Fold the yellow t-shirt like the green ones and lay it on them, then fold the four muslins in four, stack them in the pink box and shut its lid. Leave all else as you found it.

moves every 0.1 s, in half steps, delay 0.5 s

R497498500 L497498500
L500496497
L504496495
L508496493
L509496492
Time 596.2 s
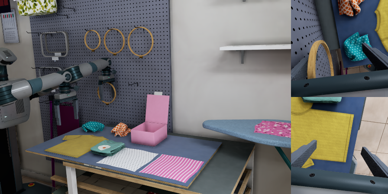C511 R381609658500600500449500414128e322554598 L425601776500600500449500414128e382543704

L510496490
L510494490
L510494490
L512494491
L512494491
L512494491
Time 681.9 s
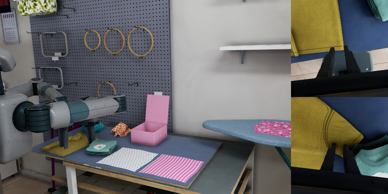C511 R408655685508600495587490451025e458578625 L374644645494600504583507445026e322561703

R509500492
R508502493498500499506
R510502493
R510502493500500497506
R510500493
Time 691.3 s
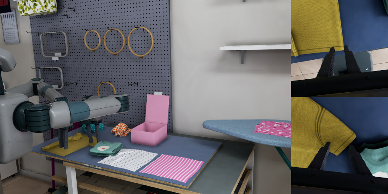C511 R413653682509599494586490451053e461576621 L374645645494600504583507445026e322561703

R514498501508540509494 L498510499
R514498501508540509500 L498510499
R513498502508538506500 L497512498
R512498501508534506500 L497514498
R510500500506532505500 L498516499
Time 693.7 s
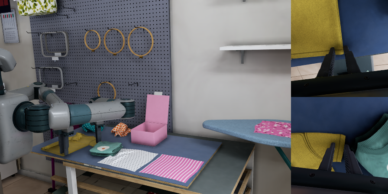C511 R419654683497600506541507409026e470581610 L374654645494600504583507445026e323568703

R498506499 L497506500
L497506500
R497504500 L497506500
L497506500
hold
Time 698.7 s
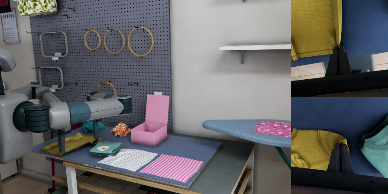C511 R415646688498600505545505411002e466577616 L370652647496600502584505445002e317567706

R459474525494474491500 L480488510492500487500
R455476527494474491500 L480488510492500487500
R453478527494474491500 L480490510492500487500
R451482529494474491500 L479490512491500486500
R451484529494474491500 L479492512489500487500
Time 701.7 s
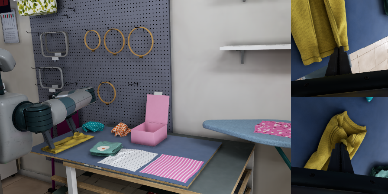C511 R376647713534594497593466487002e411571654 L354651658541587473573451452002e250585711

R502500497500500500500
hold
hold
hold
hold
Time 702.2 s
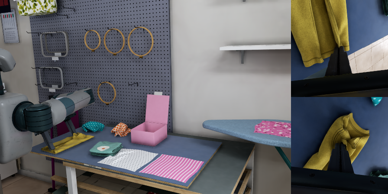C511 R375650713537593498593463496002e409572654 L353652658544585471571447453002e246587710

L502498497
R502498497 L504498495
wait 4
R502498497 L502500497
R504502495 L504500495
R504504495 L504502495
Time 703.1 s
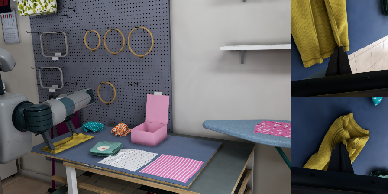C511 R375651713537593498593463496002e409572654 L354652658544585471571447453002e246587710

R506506495 L505502494
R506506495 L506502495
L506502495
R504502495
hold
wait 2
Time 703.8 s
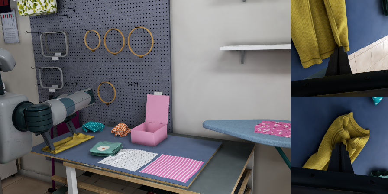C511 R376651712537593498593463496002e410573654 L354653657544585471571447453002e247587710

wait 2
R498498499500500500510 L500496497500500500510
R498498499500500500516 L498496499500500500513
R498496499 L498494499
R498496499500500500508 L498494499500500500507
L498494499
R498496499 L498494499
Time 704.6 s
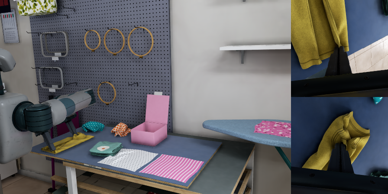C511 R377652712537593498593463496002e410573654 L355653657544585471571447453002e248588710

hold
hold
hold
hold
R494486501 L496492502
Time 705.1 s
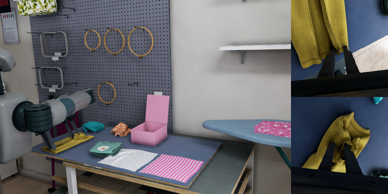C511 R376652712537593498593463496026e410573654 L354652657544585470571447453022e247587710

R486474502 L489484504
R479462505502500501500 L483474510502500501500
R479454502 L476468512
R483448500502506507500 L471462516505498506500
R491444496504510515500 L466456520509498512503e483450500
R499440492505516521500 L459452519513498517500e494438501
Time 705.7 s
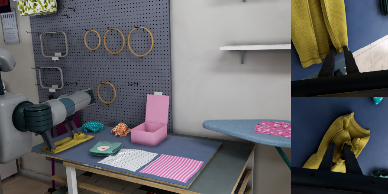C511 R376652712537593498593463496026e409573654 L354652657544585470571447454022e247587710

R508440486505520526503 L452448522515498521500
R516438482505522526500 L447446521515496523500
R522440477505524526500 L443444523515496523500
R533442472505522526500 L440444521514496525500
R541444468505522526500 L440444518514498525504
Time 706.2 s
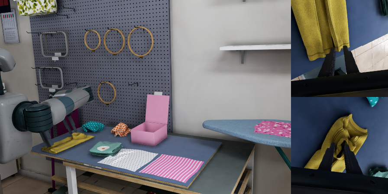C511 R372643713535594498594465493026e408568654 L349646660543586472572449453025e243582709

R549446464505520526500 L441444516515498523500
R553450462505520524500 L444446516513498522500
R553456462505518521500 L448450514511498518500
R549464464503514517500 L453458510510498517500
R535476473502510511500 L468470506
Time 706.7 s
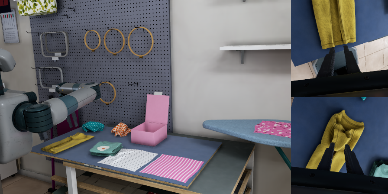C511 R375632710518598498596482479029e421564649 L339636665530593482579465451025e241569709

hold
L493492500
hold
hold
hold
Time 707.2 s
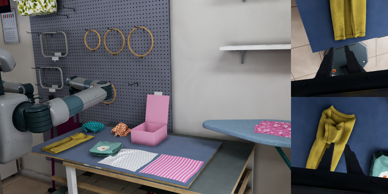C511 R385623704503600500594498466029e439562640 L329626668518598490584480449029e239559707

hold
R500498497
R495498496500502503500
R488500496500506507500
R479502495502508511500e505504496
R469502492501512516500e506498495
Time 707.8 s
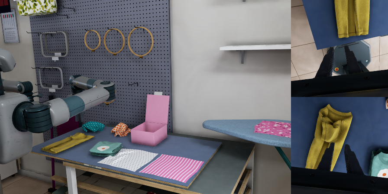C511 R387622702500600501593500464029e442562638 L326624668515599491585483449029e239557707

R459502492501516518500e508496493
R448502489501522523500e505498496
R439502488498526526500e506498495
R432500485496532532500e512500491
R426496483493536537500e512498491
R418492480490540540500e517504487
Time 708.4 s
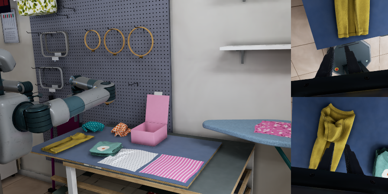C511 R384622702495600501592505461029e443562637 L326624668515599491585483449029e239557707

R412486478487546545500e517502487
R406478476482550549500e518502486
R403472476476556552500e519502484
R401462476472560554500e519502484
R402454478466564557500e520500483
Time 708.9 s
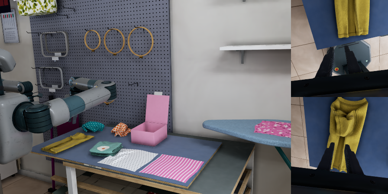C511 R373623700478598502581519445029e445561636 L326624669515599491585483449029e239557707

R405446480458568561500e521500481
R412438485451572563500e521502481
R420430491444574566500e528504476
R431424499436578567500e528506476
R444422508429580569500e524504478
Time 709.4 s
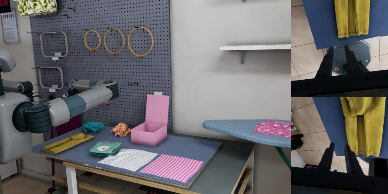C511 R355619696450587503550531419029e448561633 L326624668515599491585483449029e239557707

R461424519422582572500e525506476
R477426531417582573500
R496432539413584575500
R516436549409584577500
R533436557407584583500
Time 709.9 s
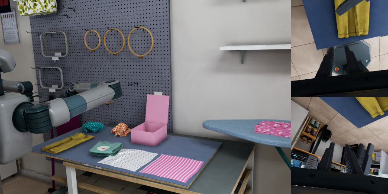C511 R338608693422562510496510401029e452559629 L326624669515599491585483449029e239557707

R553434566406584590500
R573440569407584596500
R593456569407584596500
R598480560411580591500e527544473
R588500545415574579500e517536483
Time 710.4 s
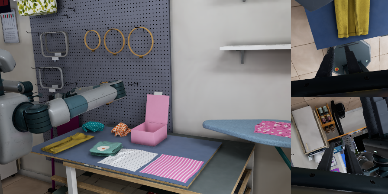C511 R333594699411532532455446428029e457559624 L326624668515599491585483449029e239557707

R565522526423564565500e505526496
R548538508426558550500e499514504
R536556489430552538500e492506511
R530570473429546529500e492502511
R526580455429542522500e492498511
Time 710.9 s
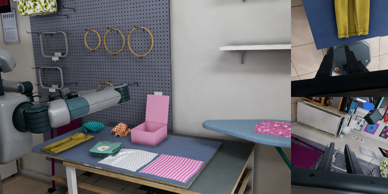C511 R344584711423512563479403493029e464564618 L326624668515599491585483449029e239557707

R525588436429540515500e492494511
R521592421431538509500e489496514
R522592407432534505500e488496513
R521588397434530499500e488494513
R524584386436526495500e490496510
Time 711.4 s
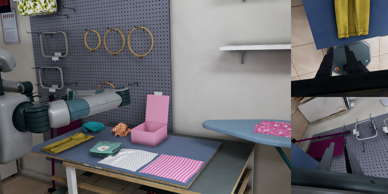C511 R356591715450528582528415546029e464567618 L326624668515599491585483449029e239557707

R525576379439522492500e491494508
R527566376442520487500e493498510
R527558376446516485500e490496510
R527548379450514483500e489496512
R529540383453512483500e490496510
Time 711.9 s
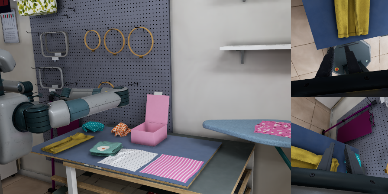C511 R361608701466561572548445569029e462567620 L326624668515599491585483449029e239557707

R529530390457510484500e491498508
R529522397462506484500e492504507
R528516409467504483500e495502506
R528512419472504484500e492502507
R525508429475502487500e495500504
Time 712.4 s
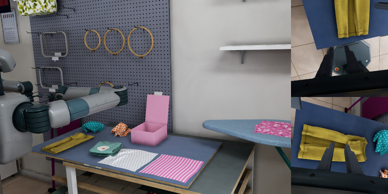C511 R366622678480585548555469578029e461566621 L326624668515599491585483449029e239557707

R521504441479502487500e496502505
R517502453483502490500
R513500465
R508500476492500494500
hold
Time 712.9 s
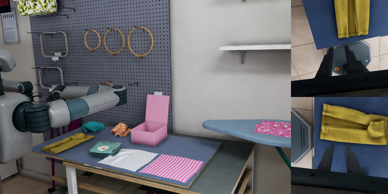C511 R372627659492596526556483581029e460566623 L326624668515599491585483449029e239557707

hold
hold
hold
B500502500
B500511498
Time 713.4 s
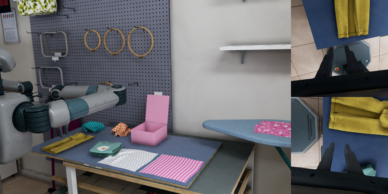C511 R375627650498599516556488582029e459566623 L326624668515599491585483449029e239557707

B500526495
R497498500500500500500 B500540492
B500545492
R494498501 B500538493
B500521496
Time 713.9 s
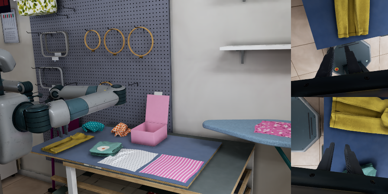C511 R375627649499599515556488582029e458565624 L326624668515599491585483449029e238557707

hold
hold
hold
hold
hold
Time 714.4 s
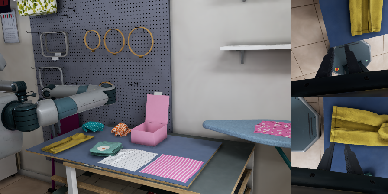C511 R360627657500599515557488581029e444565629 L312624678515598491583483448029e226557717

hold
hold
hold
R501500496 L506500495502506501500
L509500494503512500500
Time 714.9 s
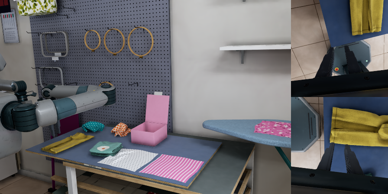C511 R361627657499599515558488581029e443565629 L313624677514599491583483447029e226557718

R500500493 L514502491504518501500
R500500493 L517502490506522499500
R502502491 L520504490506524499500
R502502491 L520506490506526499500
R502504491 L521506488506528499500
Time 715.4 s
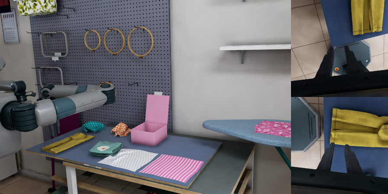C511 R360627657499599515558488581029e443565629 L312624678514599491583483447029e225557718

R499504492 L522508487507530500500
R499504492 L524508488507532500500
R499506492500498500500 L524510488508534499500
R500506493 L526510489508536499500
R500508493 L524510488508538499500
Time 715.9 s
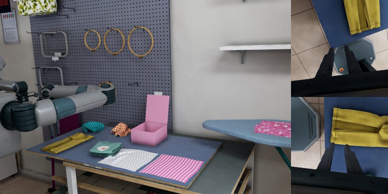C511 R360628656499599515558488581029e443566629 L315625676513599492575485435029e231557720

R500508493 L524512488508538499500
R499510492 L524512488508538499500
R499512492 L524514488508540499500
R499514492500500500503 L524516488508540499500
R499514492 L524516488510542500500
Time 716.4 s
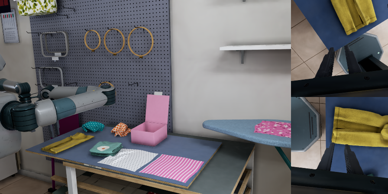C511 R360629655499599515557488581029e443566629 L320627674512599494559488420029e239557722

R499514492 L523518489510542500500e545504503
R500514493 L523518489510542500500
R499516494 L522518491510542500503
R499518494500498500500 L520518490508544499500
R499518494 L519520491508544499500
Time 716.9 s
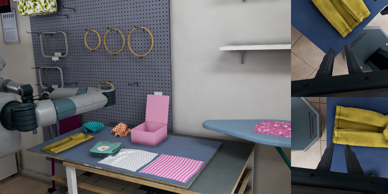C511 R360631654499599515557488581032e444568629 L324630672511599496536492407029e248559723

R499518494 L517522490508544499500
R498518496 L516522492511544498500
R498520496 L516520492511544498500
R498520496 L515520493511542498500
R498520496 L515520493508542499500
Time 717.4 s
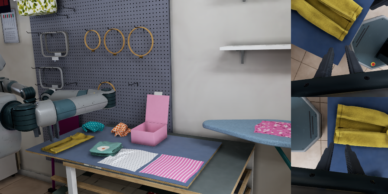C511 R360635653499599515557488581032e444571629 L329634671511599500509499400032e256560724

R498520496 L512522494508542499500
R498520496502498501500 L511522496508540499500
R500518497 L510522497510540500500
R500518497 L510520497508538499500
R500518497 L507520498507534500500
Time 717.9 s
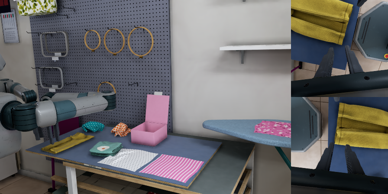C511 R360639652499599515556488582032e444574629 L332638670512599503479505402032e262563724

R498520499 L505522496
R497520500 L504522498503512500500
R497522500 L504522498
R497522500 L504522498
R497522500 L502522497
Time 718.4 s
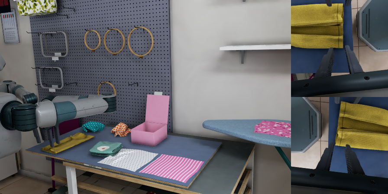C511 R360643652499599515556488582032e444577628 L334642669513599505454511412032e266565724

R497522500 L502522497
R496520502 L501520498
R496520502 L501518498
R497518500 L501516498e503506500
R497516500 L500516497e503506500
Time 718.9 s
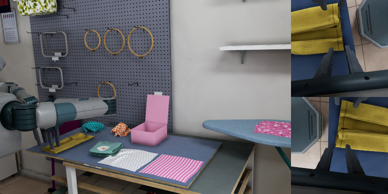C511 R360647652498599515556488582032e444581628 L335647669514599506445512417032e267569724

Le500504500
hold
hold
hold
hold
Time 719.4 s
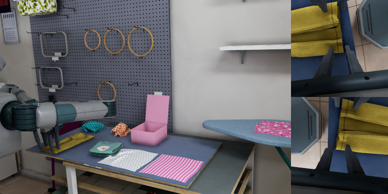C511 R359651653498599515556488582032e443584629 L336651669514599506445512417032e268572724

hold
hold
hold
R498500499
R497500500 L500500500
hold
